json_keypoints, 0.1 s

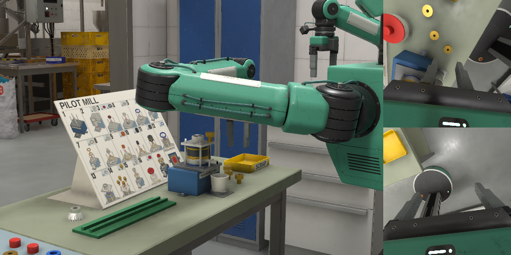R 417 -285 304, 0 0 -100, 0 -100 0, 110. L 436 137 123, -1 0 -100, -93 -37 1, 36. Camera -549 1366 440, 68 -71 -17, -72 -69 0
{"right": {"points": [417.1, -285.0, 423.7, 416.9, -219.9, 303.7, 416.9, -349.9, 303.6]}, "left": {"points": [436.9, 137.4, 242.9, 410.3, 126.7, 123.2, 462.0, 147.1, 122.7]}}

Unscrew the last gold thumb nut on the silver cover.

{"right": {"points": [417.3, -284.6, 423.7, 417.2, -219.6, 303.7, 417.2, -349.6, 303.7]}, "left": {"points": [440.0, 147.4, 271.2, 411.9, 148.8, 151.3, 467.4, 145.3, 151.2]}}
